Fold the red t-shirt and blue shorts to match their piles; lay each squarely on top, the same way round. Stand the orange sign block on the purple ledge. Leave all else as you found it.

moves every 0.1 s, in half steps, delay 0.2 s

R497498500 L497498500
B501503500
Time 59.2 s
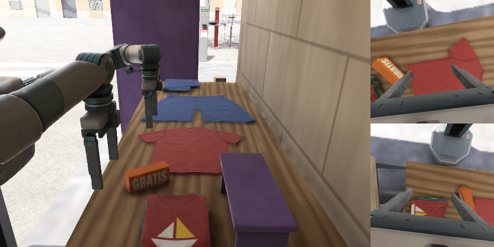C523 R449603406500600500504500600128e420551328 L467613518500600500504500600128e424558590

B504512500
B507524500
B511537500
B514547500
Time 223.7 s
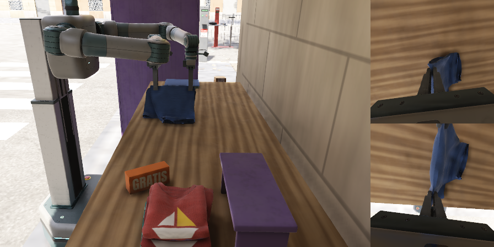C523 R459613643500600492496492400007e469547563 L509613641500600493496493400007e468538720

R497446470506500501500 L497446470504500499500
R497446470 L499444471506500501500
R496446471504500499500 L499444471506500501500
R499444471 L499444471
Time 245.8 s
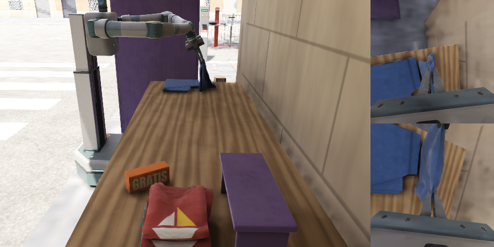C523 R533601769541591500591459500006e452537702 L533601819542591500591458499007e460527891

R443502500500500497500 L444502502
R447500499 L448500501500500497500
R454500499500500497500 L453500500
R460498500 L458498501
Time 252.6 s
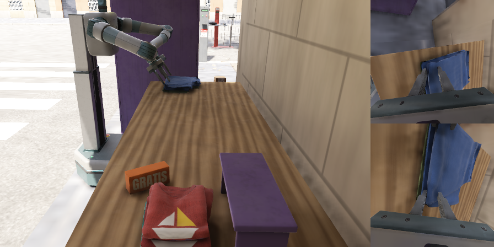C523 R467637770555584500584445500036e442566688 L467637820554584500584446500036e458555896

R454470502501500532500 L455470503501500532500e500454517
R454460502501500539500 L455460503501500539500e499442518
R466450500501500539500 L465450503501500539500e496438525
R480442503500500537500 L478442501500500537500e494436522
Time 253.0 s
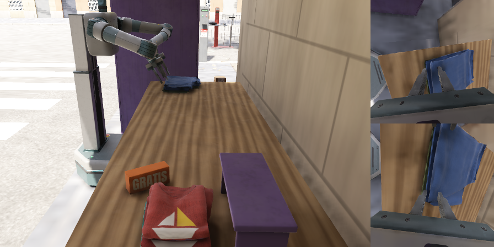C523 R461634770543590500590457500036e443561687 L461634820543590500590457499036e458549898

R494436502499500533500 L492436499499500533500e494434522
R501432502500500530500 L502432499500500530500
R507432502502500526500 L506434498499500526500
R510434500501500522500 L510434497499500523500
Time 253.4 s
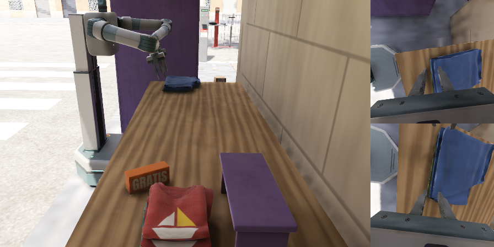C523 R458627770526596500596474500036e444554687 L458627821527596500596473499036e457542901

R516440501501500519500 L515438497500500520500
R520442500500500517500 L522442499500500517500
R527446500499500516500 L527446500501500514500
R534448500501500514500 L534448500501500514500
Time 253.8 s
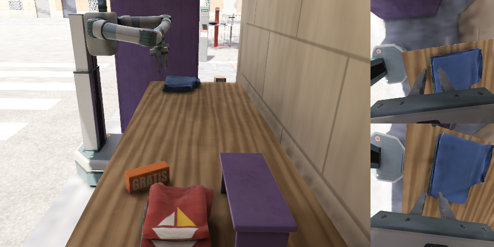C523 R460615771512599500599488500036e445545686 L460615820512599500599488499036e456532903

R540450498499500513500 L540450498499500513500
R546452496501500512500 L548454497501500512500
R549456496 L549456496502500509500
R549462496500500507500 L550462498500500507500
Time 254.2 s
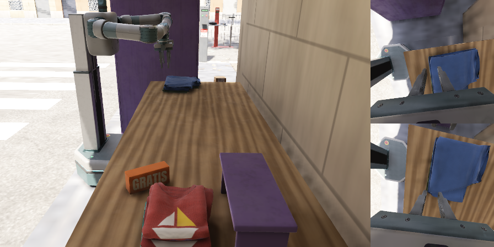C523 R465609770505600500600495500036e445541687 L465608820505600500600495499036e456528904

R542470496 L540470498
R533478498e507482512 L532478499e502500496
R520486500 L520486500e501490494
Le500494497
